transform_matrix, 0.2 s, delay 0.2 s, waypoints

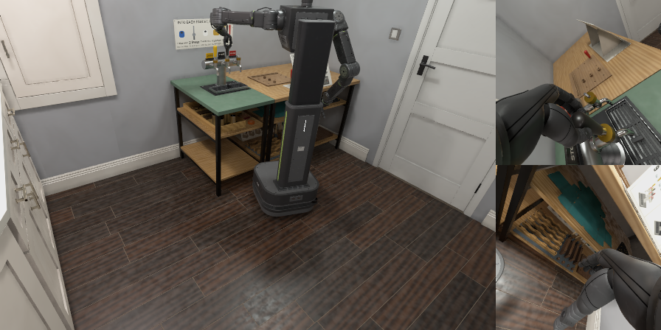R 164 -299 660, -7 -19 -98, 99 13 -10, 81, tips 13 -10 103, 18 89 104, 3 90 105, -11 90 102, -24 88 86. L 568 347 1080, 0 1 -100, -48 88 1, 21, tips 14 -21 104, 20 -55 106, 5 -56 105, -8 -34 50, -18 -33 45. Base. Camera -1662 829 1515, 80 -25 -55, -27 -96 5
right matrix: -0.150 0.986 -0.072 0.164 0.973 0.134 -0.186 -0.299 -0.173 -0.098 -0.980 0.660; gripper: 0.081; thumb: 0.013 -0.010 0.103; index: 0.018 0.089 0.104; middle: 0.003 0.090 0.105; ring: -0.011 0.090 0.102; little: -0.024 0.088 0.086
left matrix: -0.880 -0.475 0.000 0.568 -0.475 0.880 0.010 0.347 -0.005 0.009 -1.000 1.080; gripper: 0.021; thumb: 0.014 -0.021 0.104; index: 0.020 -0.055 0.106; middle: 0.005 -0.056 0.105; ring: -0.008 -0.034 0.050; little: -0.018 -0.033 0.045
base: 0.000 0.000 0.000

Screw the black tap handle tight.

right matrix: -0.142 0.988 -0.065 0.163 0.975 0.128 -0.183 -0.299 -0.172 -0.089 -0.981 0.660
left matrix: -0.920 -0.392 0.005 0.568 -0.392 0.920 -0.002 0.347 -0.003 -0.004 -1.000 1.081; gripper: 0.006; thumb: 0.015 -0.043 0.097; index: 0.018 -0.043 0.102; middle: 0.005 -0.046 0.101; ring: -0.008 -0.034 0.049; little: -0.018 -0.034 0.044
base: 0.000 0.000 0.001
